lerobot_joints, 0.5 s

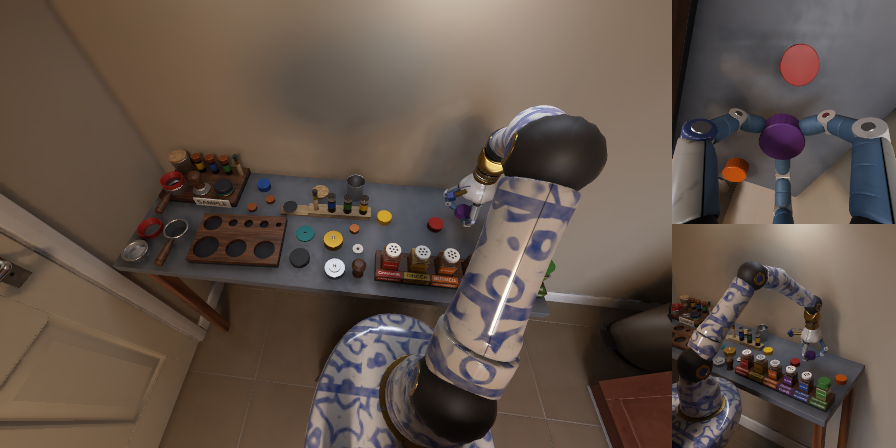R joints 15 39 -5 90 4 51 -21, 552 -160 879, 1 0 -100, 100 0 1, 40, tips 0 -30 135, 24 12 132, -24 12 132. Torso joints 504. Base. Camera 13 159 1519, 58 7 -81, 11 -99 0
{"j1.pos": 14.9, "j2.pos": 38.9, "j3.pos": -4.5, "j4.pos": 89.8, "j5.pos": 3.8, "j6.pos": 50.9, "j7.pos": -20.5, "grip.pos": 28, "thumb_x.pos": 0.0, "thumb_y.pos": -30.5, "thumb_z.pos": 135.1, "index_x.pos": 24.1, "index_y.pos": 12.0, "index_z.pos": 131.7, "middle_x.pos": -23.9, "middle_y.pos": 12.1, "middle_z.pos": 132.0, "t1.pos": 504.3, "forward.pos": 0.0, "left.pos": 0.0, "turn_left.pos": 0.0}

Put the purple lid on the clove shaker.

{"j1.pos": 17.9, "j2.pos": 15.9, "j3.pos": -6.2, "j4.pos": 109.4, "j5.pos": 2.2, "j6.pos": 54.5, "j7.pos": -24.9, "grip.pos": 18, "thumb_x.pos": 0.0, "thumb_y.pos": -28.6, "thumb_z.pos": 134.1, "index_x.pos": 16.1, "index_y.pos": 10.0, "index_z.pos": 128.7, "middle_x.pos": -15.9, "middle_y.pos": 9.6, "middle_z.pos": 128.9, "t1.pos": 504.2, "forward.pos": 0.0, "left.pos": 0.0, "turn_left.pos": 0.0}
